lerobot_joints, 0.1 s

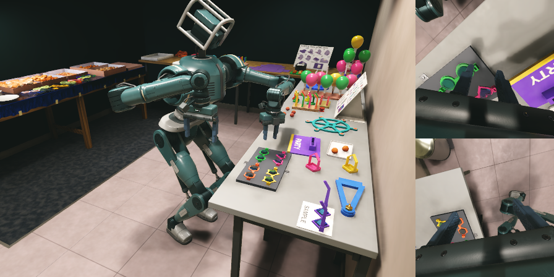R joints 112 82 -93 116 -79 105 110, 356 -386 920, 0 0 -100, -97 -24 0, 100. L joints 79 25 -83 104 81 -95 -138, 417 51 783, 0 -1 -100, 58 81 -1, 40. Torso joints 247. Base. Camera 976 -1097 1349, -58 70 -42, 77 64 1
{"right_j1.pos": 112.0, "right_j2.pos": 82.3, "right_j3.pos": -93.0, "right_j4.pos": 115.5, "right_j5.pos": -79.2, "right_j6.pos": 105.5, "right_j7.pos": 110.4, "right_grip.pos": 91, "left_j1.pos": 78.8, "left_j2.pos": 24.8, "left_j3.pos": -82.5, "left_j4.pos": 103.6, "left_j5.pos": 81.0, "left_j6.pos": -94.6, "left_j7.pos": -137.8, "left_grip.pos": 37, "t1.pos": 246.7, "forward.pos": 0.0, "left.pos": 0.0, "turn_left.pos": 0.0}

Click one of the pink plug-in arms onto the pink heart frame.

{"right_j1.pos": 111.9, "right_j2.pos": 82.3, "right_j3.pos": -93.0, "right_j4.pos": 115.6, "right_j5.pos": -79.2, "right_j6.pos": 105.5, "right_j7.pos": 110.4, "right_grip.pos": 91, "left_j1.pos": 79.1, "left_j2.pos": 33.8, "left_j3.pos": -79.9, "left_j4.pos": 109.1, "left_j5.pos": 83.9, "left_j6.pos": -97.3, "left_j7.pos": -127.3, "left_grip.pos": 37, "t1.pos": 246.7, "forward.pos": 0.1, "left.pos": -0.1, "turn_left.pos": 0.0}
